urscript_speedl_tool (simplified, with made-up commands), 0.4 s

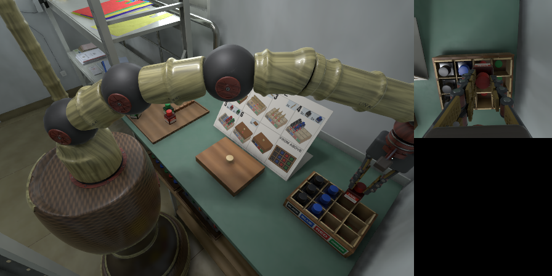R 449 556 342, 0 100 0, 65 0 -76, 25. Base. Camera 715, -1 72 70, 100 2 0

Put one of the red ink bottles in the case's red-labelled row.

speedl(in_tool([-0.002, 0.000, 0.028, 0.00, 0.00, 0.00]), a=5)
rq_move(226)
set_base([0.000, 0.000, 0.000])
